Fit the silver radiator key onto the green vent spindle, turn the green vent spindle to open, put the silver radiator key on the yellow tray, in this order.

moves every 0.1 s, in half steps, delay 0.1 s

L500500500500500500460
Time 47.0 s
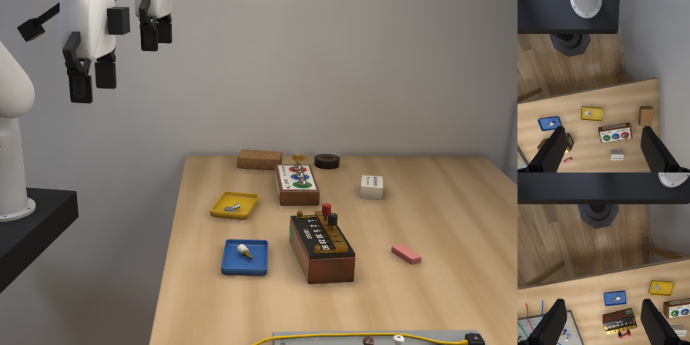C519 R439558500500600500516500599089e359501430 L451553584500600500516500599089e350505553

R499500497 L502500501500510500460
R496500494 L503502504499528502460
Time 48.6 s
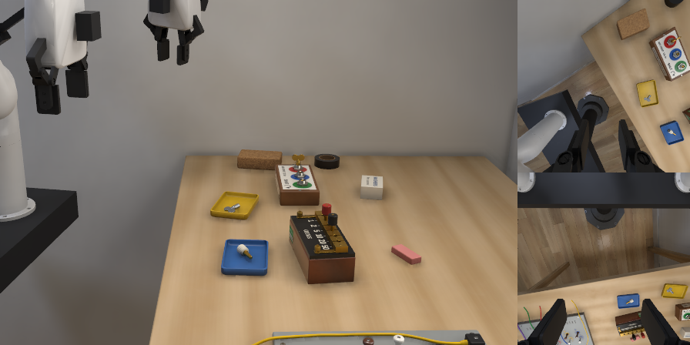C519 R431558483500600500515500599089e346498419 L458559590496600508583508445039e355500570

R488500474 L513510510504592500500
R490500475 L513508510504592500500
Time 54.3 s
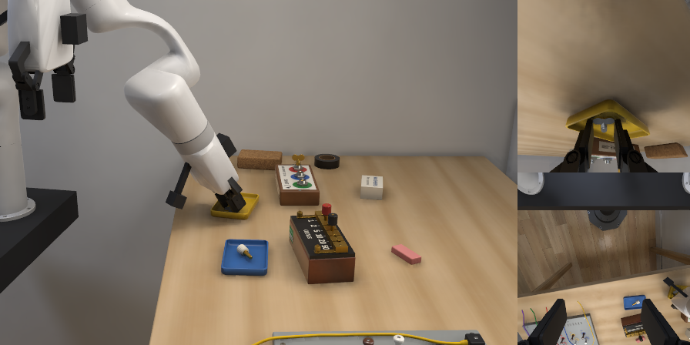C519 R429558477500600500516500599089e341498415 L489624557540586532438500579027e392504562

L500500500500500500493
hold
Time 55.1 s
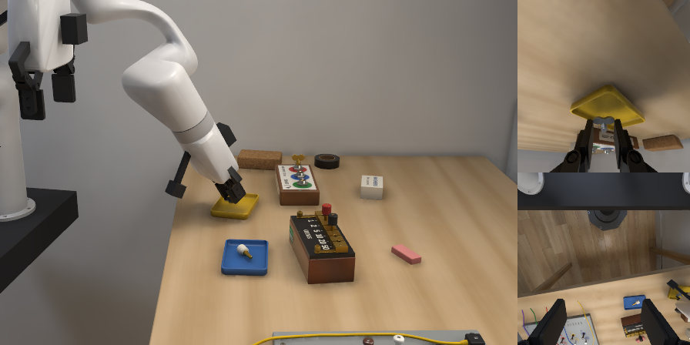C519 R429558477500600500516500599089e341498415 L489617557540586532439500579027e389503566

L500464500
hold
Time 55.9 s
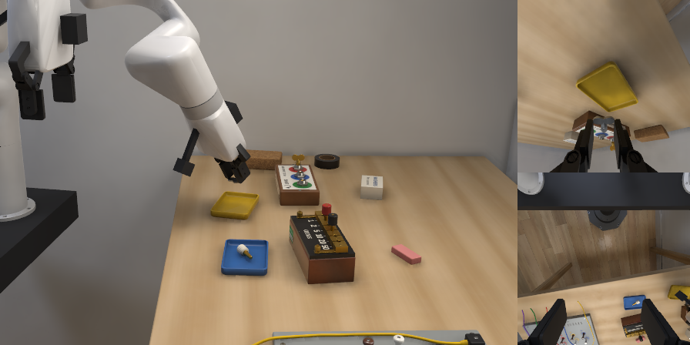C519 R429558477500600500516500599089e341498415 L491608559533588533429500570027e386501570

L561466540480444515500
L565474540478444514500
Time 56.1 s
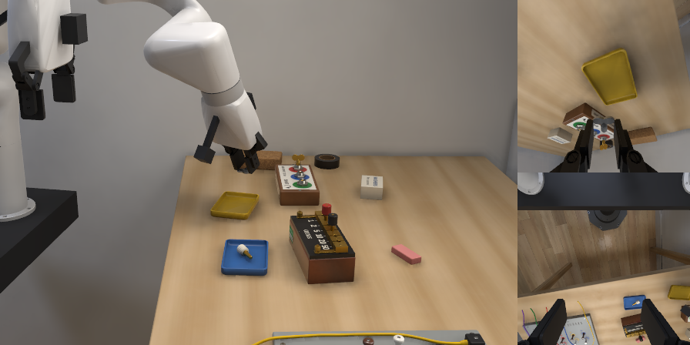C519 R429558477500600500516500599089e341498415 L497604563522592532417501555027e389502567

L567488541475444510500e574538466
L569496541474442508500
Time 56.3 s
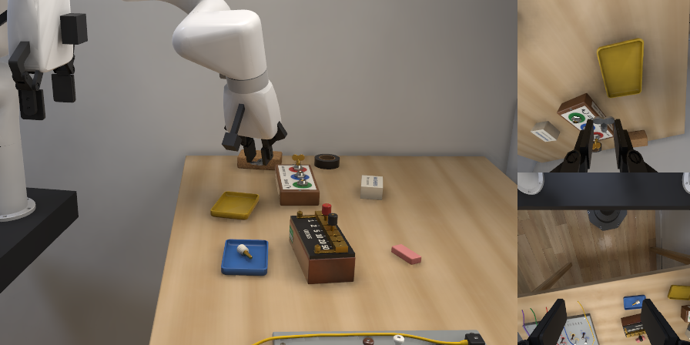C519 R429558477500600500516500599089e341498415 L503602567512595528408500538027e396505564

L570506544473442505500
L569514541474444503500
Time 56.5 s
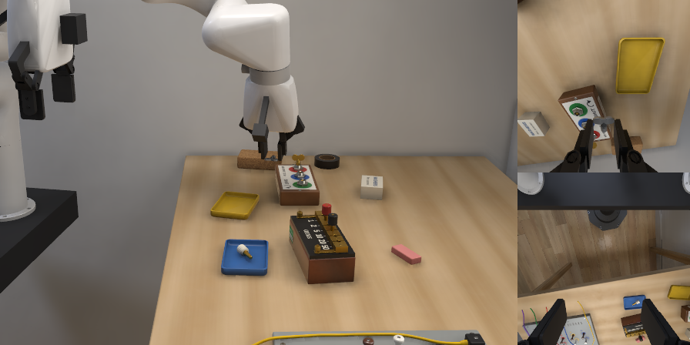C519 R429558477500600500516500599089e341498415 L510602571504598521402500519027e403510561

L563524539474446499500
L556530531475448497500
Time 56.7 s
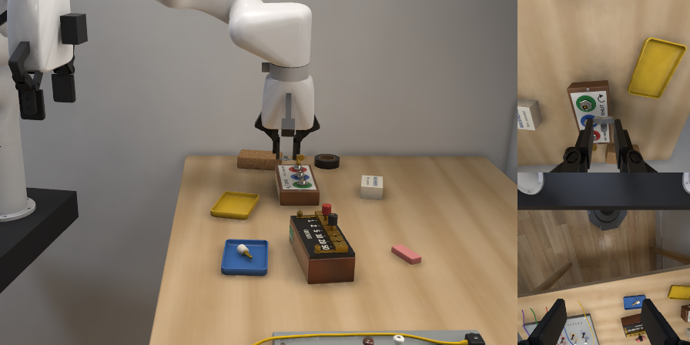C519 R429558477500600500516500599089e341498415 L517603575499599513400500499027e412515561

L540528523479458497500
L526520515486470496500
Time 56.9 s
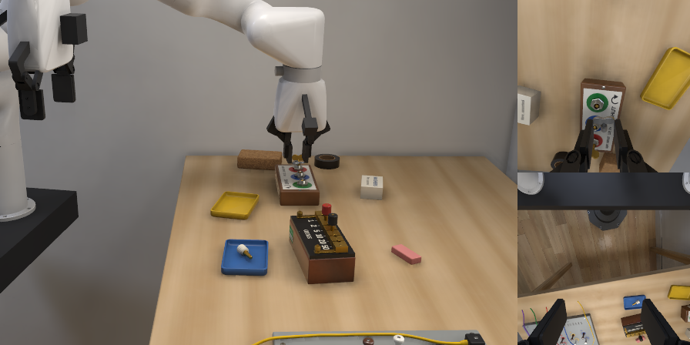C519 R429558477500600500516500599089e341498415 L522607578499600505402500481027e418520563

L513510506493484497500
R500500500
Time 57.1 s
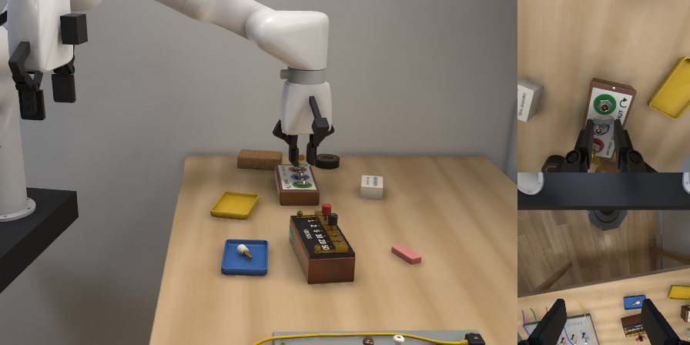C519 R429558477500600500516500599089e341498415 L524608579500600501404500473027e421522564

hold
hold
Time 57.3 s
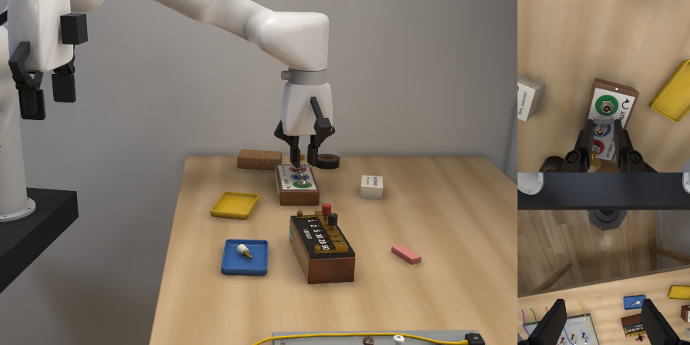C519 R429558477500600500516500599089e341498415 L525609579500600500404500472027e422523565

L497498501489492495500
L496496503476482491500
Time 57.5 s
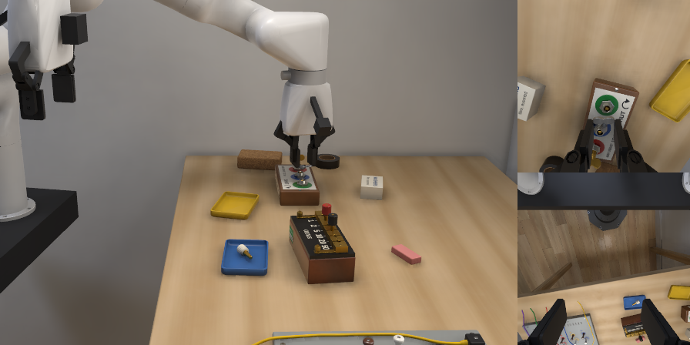C519 R429558477500600500516500599089e341498415 L525609579500600499404500472027e422523565

L494490508465474486500
L495488502460470481500
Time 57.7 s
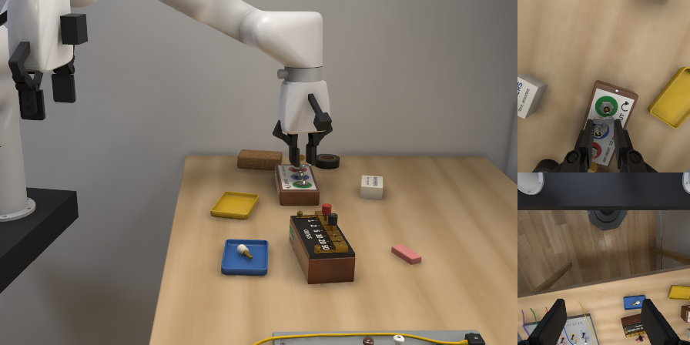C519 R429558477500600500516500599089e341498415 L524608580504599490407500464027e420521567

L492488498457468478500
L494488499457466475500
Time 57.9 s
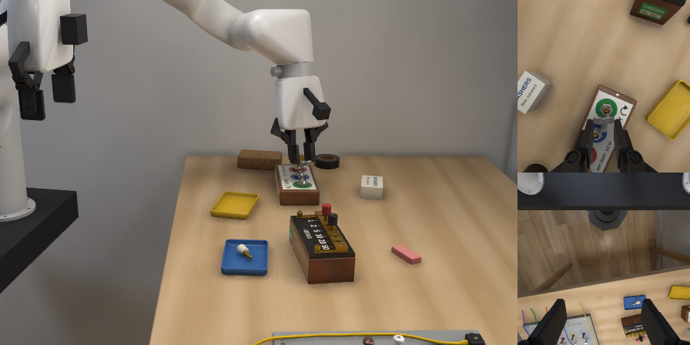C519 R429558477500600500516500599089e341498415 L524607579512597477411501455027e418518570

L493490501460466472500
L492490498461466470500
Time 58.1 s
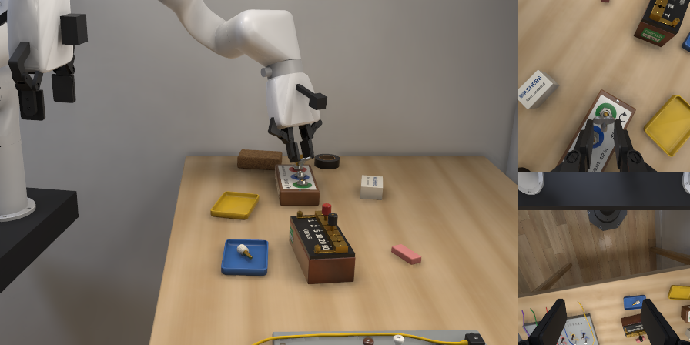C519 R429558477500600500516500599089e341498415 L523606579524591465417500444027e414514573

L491500496463466467500
L490508498465466466500
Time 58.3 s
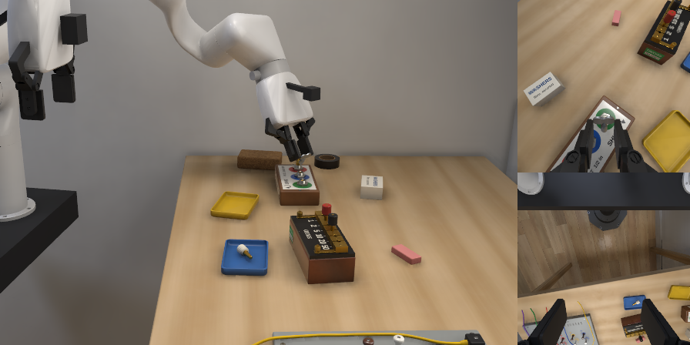C519 R429558477500600500516500599089e341498415 L523605579537582457424501435027e410511576

L491518496468466465500
L494522495471466462500e492496503
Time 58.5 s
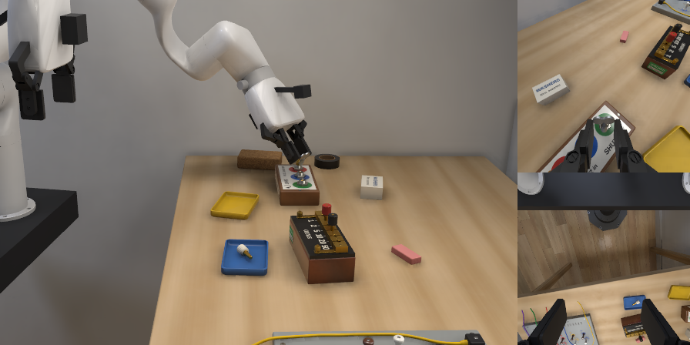C519 R429558477500600500516500599089e341498415 L522606579552572453432501426027e407509578

L495528496472466460500
L498526495475466459500
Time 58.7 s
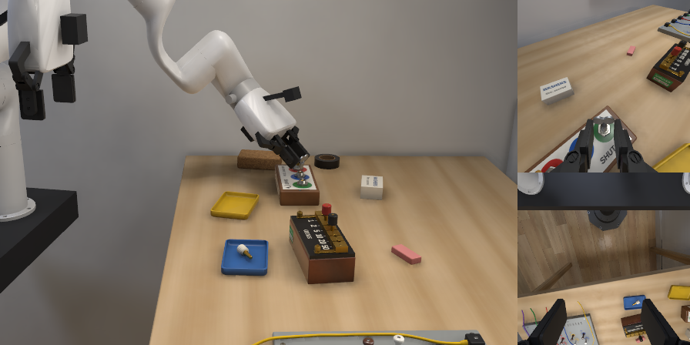C519 R429558477500600500516500599089e341498415 L521608578566559453441501419027e406508578

L501522498480470464500
L501518498487476472500
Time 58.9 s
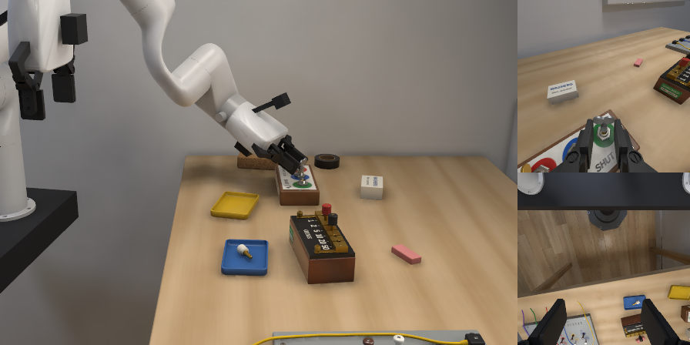C519 R429558477500600500516500599089e341498415 L521611578578546457451502413027e407509578

L502512501492484483500
L500506500495492491500
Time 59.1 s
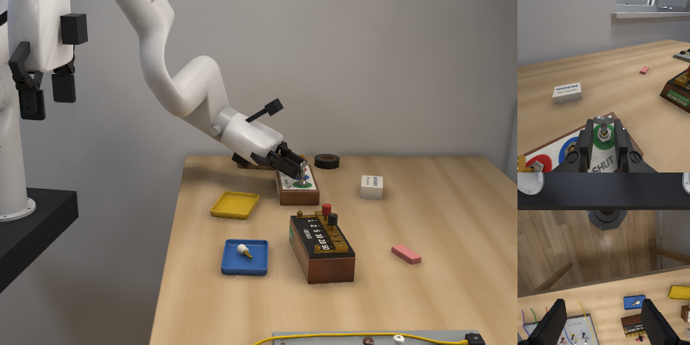C519 R429558477500600500516500599089e341498415 L521613578585537462458502409027e408510578

hold
L500502500
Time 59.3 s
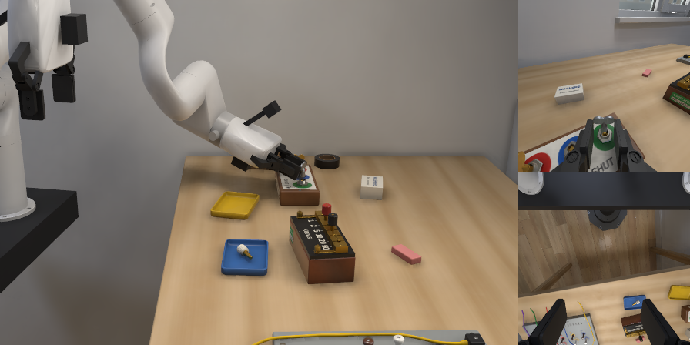C519 R429558477500600500516500599089e341498415 L521613578586535463460502408027e409510578

hold
hold
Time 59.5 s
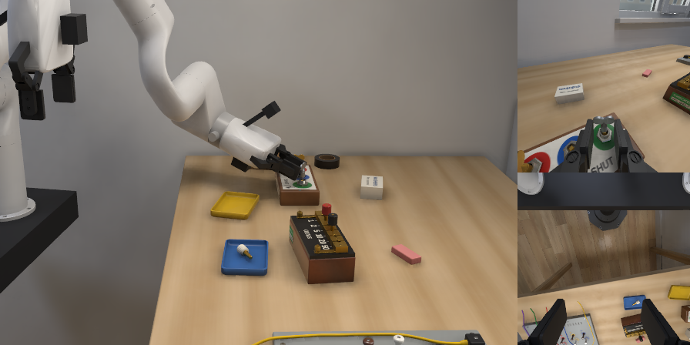C519 R429558477500600500516500599089e341498415 L521613578586535463460502408027e409510578

hold
L500502500
L499506497500502500500
L498510499
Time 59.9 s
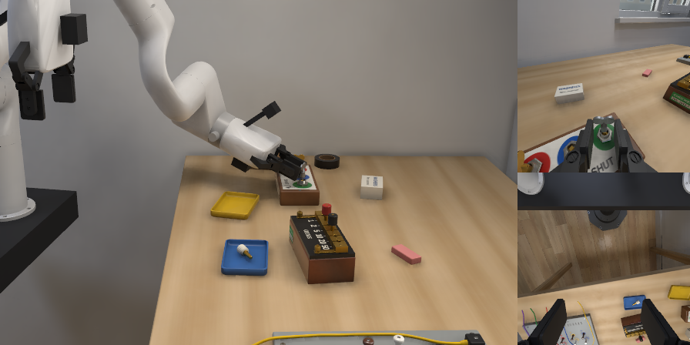C519 R429558477500600500516500599089e341498415 L521614578586535463460502408027e409511578

L500510500
L500508500
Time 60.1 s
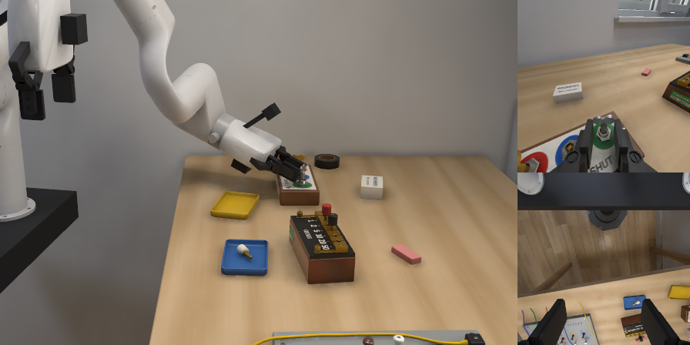C519 R429558477500600500516500599089e341498415 L521615577586535462459502409027e410511578

L500510500500498500500
L500508500500494500500
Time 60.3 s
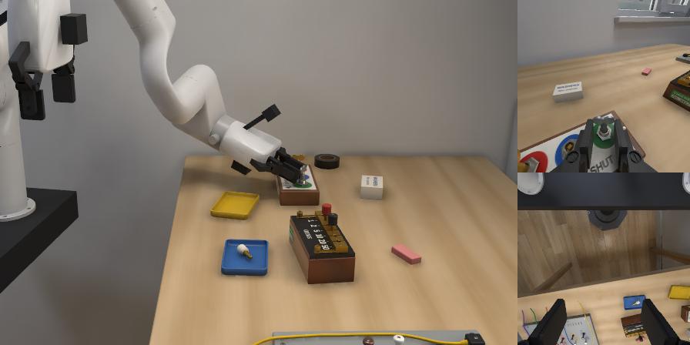C519 R429558477500600500516500599089e341498415 L521615577586535462459502409027e410511578

L498506499500490500500
L498506499501488503500
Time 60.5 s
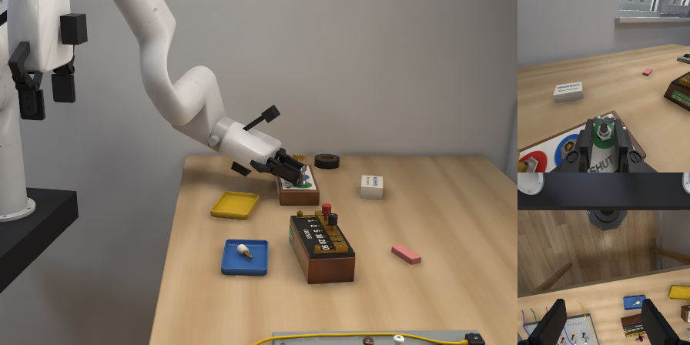C519 R428558477500600500516500599089e341498415 L521615577587534464461502408027e411511578

L498506499501486503500
L498506499499486502500
